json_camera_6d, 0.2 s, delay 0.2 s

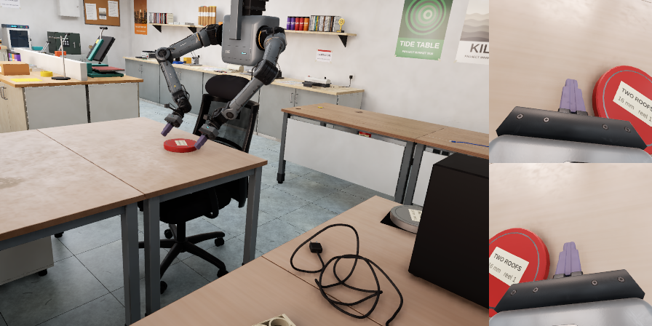R -456 -168 2149, -51 81 -30, -74 -24 62, 0. L -242 -87 1954, -58 78 -24, -68 -30 66, 0. Base. Camera 607, 6 -95 -32
{"right": {"position": [-0.456, -0.168, 2.149], "rotation": [-0.432, -0.543, -0.720, -0.744, -0.238, 0.625], "gripper": 0.000}, "left": {"position": [-0.242, -0.087, 1.954], "rotation": [-0.443, -0.549, -0.709, -0.684, -0.304, 0.663], "gripper": 0.000}, "base": [0.000, 0.000, 0.000]}

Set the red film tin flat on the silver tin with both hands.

{"right": {"position": [-0.451, -0.156, 2.157], "rotation": [-0.436, -0.538, -0.722, -0.744, -0.237, 0.625], "gripper": 0.000}, "left": {"position": [-0.240, -0.077, 1.965], "rotation": [-0.454, -0.542, -0.707, -0.685, -0.296, 0.666], "gripper": 0.000}, "base": [0.000, 0.000, 0.000]}
